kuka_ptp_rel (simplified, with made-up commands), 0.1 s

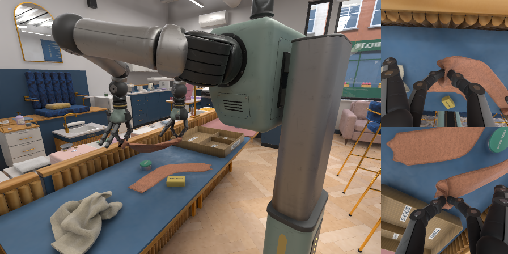R joints 103 17 -112 105 -69 7 131, 482 -46 135, 1 1 -100, 69 72 1, 0, tips 0 -5 146, 23 96 135, 0 12 148, -23 96 135. L joints 106 35 -117 93 -72 11 -112, 570 225 154, 1 2 -100, 18 -98 -1, 1, tips 0 14 146, 23 -94 136, 0 -5 148, -23 -94 136. Torso joints 818. Base. Camera -222 574 437, 68 -68 -27, -71 -71 0

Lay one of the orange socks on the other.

R: PTP_REL {A1 0.89, A2 1.57, A3 0.35, A4 2.58, A5 -0.39, A6 0.09, A7 0.02}
R: SET_index({index_x 0.0, index_y -1.5, index_z 0.8})
R: SET_ring({ring_x 0.0, ring_y -1.5, ring_z 0.8})
L: PTP_REL {A1 1.45, A2 0.07, A3 -0.18, A4 2.89, A5 0.01, A6 0.35, A7 3.46}
L: GRIP(0.0)
